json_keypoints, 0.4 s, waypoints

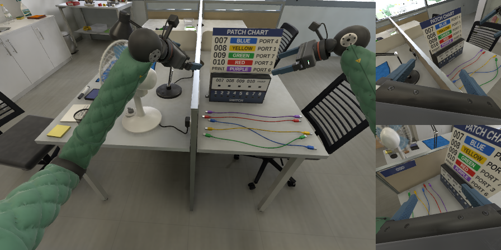R 799 -398 328, 52 64 -56, 84 -52 19, 110. L 774 -32 375, 72 -56 -42, -70 -62 -36, 110. Base. Camera 145 -7 627, 72 -3 -69, -4 -100 0
{"right": {"points": [735.9, -475.2, 394.7, 744.5, -364.4, 315.6, 853.0, -431.5, 340.1]}, "left": {"points": [688.1, 35.5, 425.0, 728.8, -72.4, 351.9, 819.2, 8.6, 398.4]}, "base": [0.0, 0.0, 0.000]}

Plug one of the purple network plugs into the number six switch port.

{"right": {"points": [731.1, -368.1, 264.6, 755.8, -259.9, 185.1, 844.8, -354.6, 190.4]}, "left": {"points": [688.0, 35.6, 424.9, 728.7, -72.4, 352.0, 819.1, 8.7, 398.4]}, "base": [0.0, 0.1, 0.000]}
